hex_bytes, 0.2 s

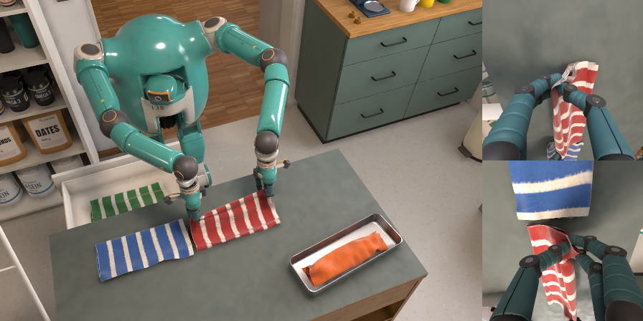R -157 1170 768, 3 100 -7, -32 8 94, 0, tips 0 3 143, 12 18 143, -12 11 150. L 76 1166 859, 3 100 -9, 33 -9 -94, 0, tips 0 -2 143, 12 -9 149, -12 -19 144. Base. Camera 2101, -1 76 66, 100 1 0

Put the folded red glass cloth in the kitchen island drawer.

7FF7FA726800800800FF38008008008008008008008008007FF80C721800800800FFF800800800800800800800800800800800800
